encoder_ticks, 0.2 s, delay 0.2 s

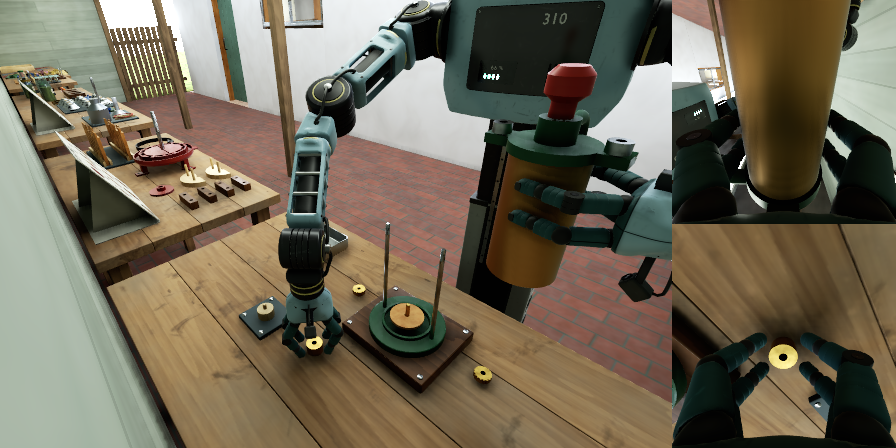R joints 65 17 -105 46 -92 58 -102, 546 -170 25, -1 0 -100, 71 -70 -1, 34, tips 19 -25 131, 19 25 131, -19 25 131, -19 -25 131. L joints 53 63 -68 95 -14 70 -11, 434 125 382, -17 -99 0, 99 -17 0, 76, tips 19 46 131, 19 -46 131, -19 -46 131, -19 46 131. Torso joints 842. Base. Camera 871 176 566, -66 -56 -51, -63 78 -4
2793,2241,848,2577,996,2704,889,34,19,-25,131,19,25,131,-19,25,131,-19,-25,131,2647,2763,1275,3128,1891,2841,1920,76,19,46,131,19,-46,131,-19,-46,131,-19,46,131,842,0,0,2048

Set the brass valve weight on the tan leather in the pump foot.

2784,2236,847,2565,993,2694,885,32,18,-23,131,19,22,131,-19,23,131,-19,-23,131,2649,2768,1276,3136,1893,2838,1924,61,19,8,123,19,10,112,-19,11,112,-19,-11,112,843,0,0,2048
